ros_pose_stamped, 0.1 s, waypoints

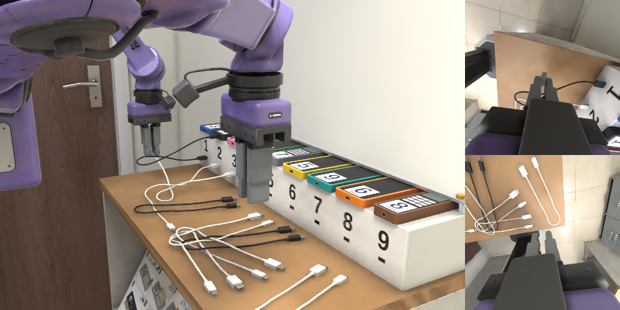R 369 -308 172, 0 0 -100, 0 -100 0, 14. L 426 293 73, 1 0 -100, 100 4 1, 11. Base. Camera 73 -811 387, 45 85 -27, 88 -47 0
right_pose: {position: {x: 0.3688, y: -0.3077, z: 0.1724}, orientation: {x: 1.000, y: -0.001, z: 0.000, w: 0.000}}
right_gripper: {position: 0.0144}
left_pose: {position: {x: 0.4264, y: 0.2927, z: 0.0730}, orientation: {x: 0.692, y: 0.722, z: 0.002, w: 0.002}}
left_gripper: {position: 0.0109}
base: {forward: 0.0000, left: 0.0000, turn_left: 0.000}

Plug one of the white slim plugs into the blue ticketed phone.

right_pose: {position: {x: 0.3687, y: -0.3078, z: 0.1719}, orientation: {x: 1.000, y: 0.005, z: -0.002, w: 0.004}}
left_pose: {position: {x: 0.4468, y: 0.2943, z: 0.0899}, orientation: {x: 0.793, y: 0.609, z: 0.001, w: -0.002}}
left_gripper: {position: 0.0004}
base: {forward: 0.0003, left: 0.0000, turn_left: -0.001}
